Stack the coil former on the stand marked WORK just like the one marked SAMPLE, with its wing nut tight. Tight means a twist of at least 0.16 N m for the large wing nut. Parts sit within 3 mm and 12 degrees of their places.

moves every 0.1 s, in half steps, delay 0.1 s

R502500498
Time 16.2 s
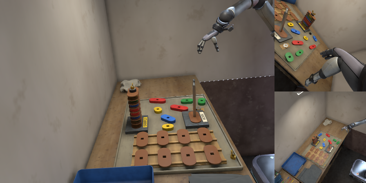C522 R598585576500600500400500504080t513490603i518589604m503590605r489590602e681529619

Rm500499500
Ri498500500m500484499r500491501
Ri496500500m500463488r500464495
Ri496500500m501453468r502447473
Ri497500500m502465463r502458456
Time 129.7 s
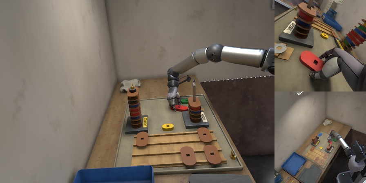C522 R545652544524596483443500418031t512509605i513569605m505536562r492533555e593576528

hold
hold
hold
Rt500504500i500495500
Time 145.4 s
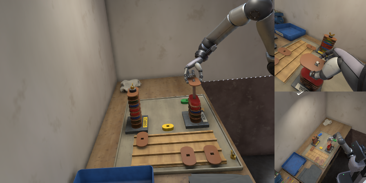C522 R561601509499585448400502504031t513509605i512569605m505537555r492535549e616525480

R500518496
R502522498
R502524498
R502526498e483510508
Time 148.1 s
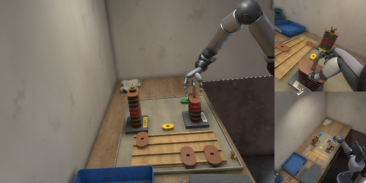C522 R561612510498585448400500504038t513504605i512574605m505537557r492534551e611528484

R503384488m500500503e550478455
R501408488
R501440492
hold
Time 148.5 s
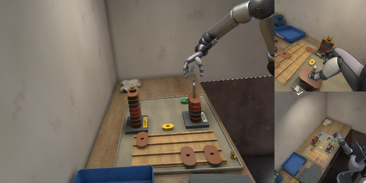C522 R561593509498585448400500504038t513505605i512574605m505537562r492534555e619524477

hold
R502496498
hold
hold
B502497495
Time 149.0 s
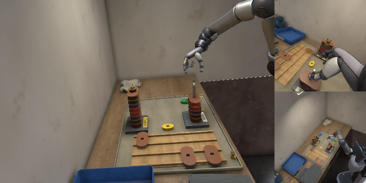C522 R561589509498585448400500504038t513505605i512574605m505537562r492534555e621523476

B506489482
B512478464
B517468449
B520463440
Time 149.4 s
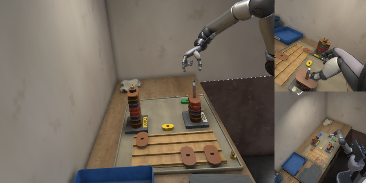C522 R560588516495585448400500509038t513505605i512574605m505537562r492534555e617523481

B520462439
B517467445
B513475459
B507487478
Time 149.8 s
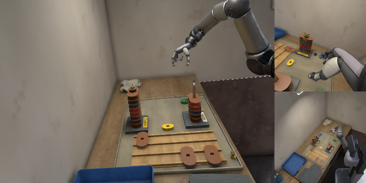C522 R552590546487585449403500526038t513505605i512574605m505537562r492534555e604523500

hold
hold
hold
hold
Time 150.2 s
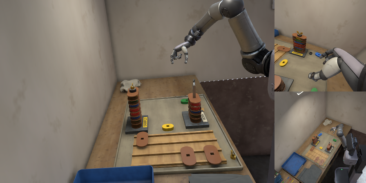C522 R552589552484585450405500530038t513505605i512574605m505537562r492534555e602523504

hold
hold
hold
R498500498
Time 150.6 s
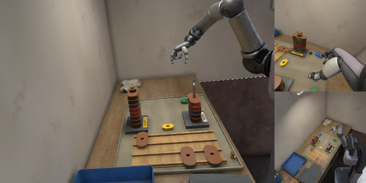C522 R552589552485585450405500530038t513505605i512574605m505537562r492534555e601523504

R474514502
R444530507502500500500
R413548512504502500500
R389562516506502497500e433544532
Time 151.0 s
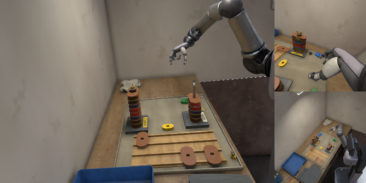C522 R549591553485585450405500530038t513505605i512574605m505537562r492534555e600524506

R375570517506502497500e423556535
R371576515508502499500e421566535
R369580516508502499500e423572537
R371582515508504499500e427578537
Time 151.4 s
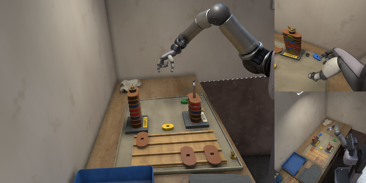C522 R531601556486587453405501530038t513505605i512574605m505537562r492534555e588532511

R373584517508504499500e429588538
R375586517508504499500e433596540
R377590517508504499500e437606542
R381594517e444616543
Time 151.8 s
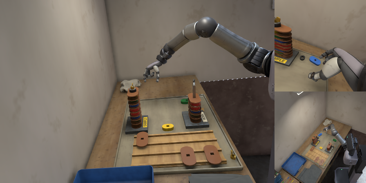C522 R510615559487589457405501532038t513505605i512574605m505537562r492534555e577545517

R387602516506502499500
R397606515506502499500
R419598511506502501500
R443584509
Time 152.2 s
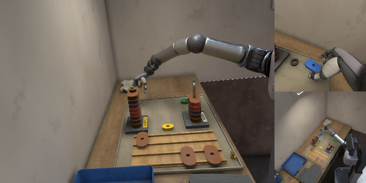C522 R492631561488591460405501532038t513505605i512574605m505537562r492534555e569564524

R468554505
R486528501
hold
hold
